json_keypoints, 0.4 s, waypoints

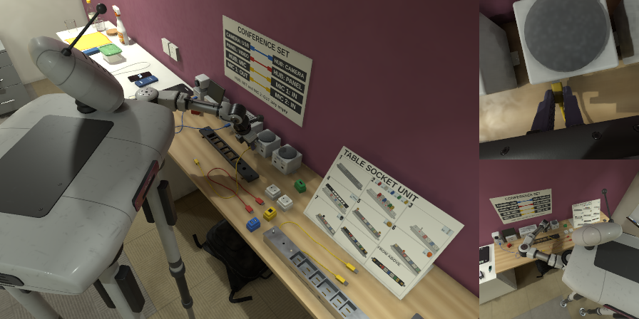R 664 -359 41, 25 -25 -94, -69 -72 1, 14. Base. Camera -460 -492 1007, 72 12 -68, 16 -99 0
{"arm": {"points": [634.4, -329.5, 153.1, 675.9, -346.9, 40.6, 652.5, -371.4, 40.8]}, "base": [0.0, 0.0, 0.000]}

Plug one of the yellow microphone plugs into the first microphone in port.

{"arm": {"points": [640.5, -335.0, 152.2, 678.6, -358.6, 40.5, 664.8, -373.1, 40.6]}, "base": [-0.1, 0.1, 0.000]}
